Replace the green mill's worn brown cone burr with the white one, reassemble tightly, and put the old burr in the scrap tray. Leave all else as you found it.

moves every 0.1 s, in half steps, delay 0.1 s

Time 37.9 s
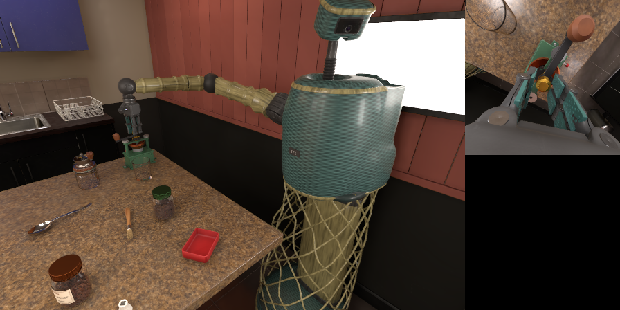C525 R366614572500600500429500570032e469561635

R502500499500602500500
R502500499500602500500
R500500497500602500500
R500500497500602500500
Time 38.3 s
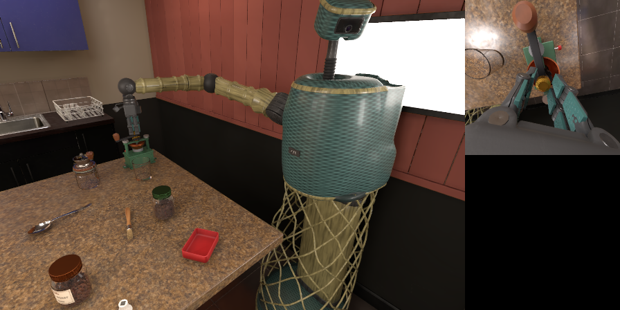C525 R366614572500600500497500600032e469560635

R502500499500602500500
R503500497500602500500
R503500497500602500500
R503500497502596499468
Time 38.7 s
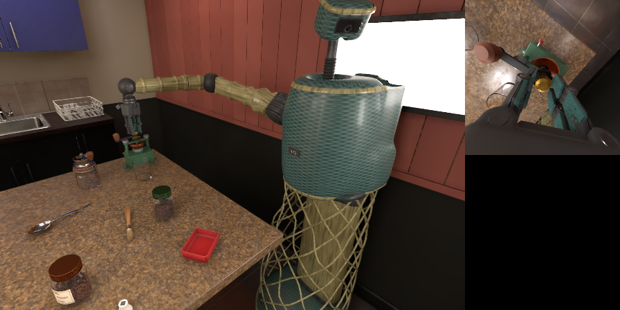C525 R365614572500600500567500574032e469560635

R503500497502562499500
R503498497500518500500
R502498496500466500500
R502498496500426500500
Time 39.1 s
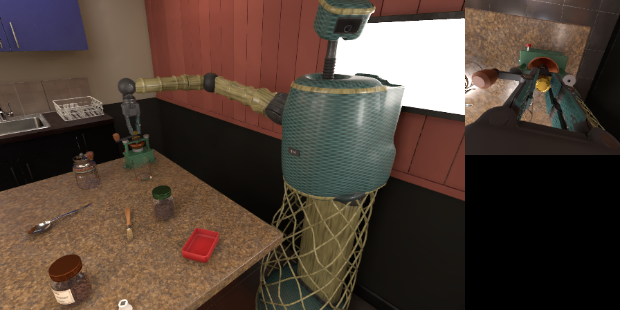C525 R366614572500600500579499562024e469559634

R502498496498404501500
R502498496498398501500
R502498496498398501500
R502498496498398501500
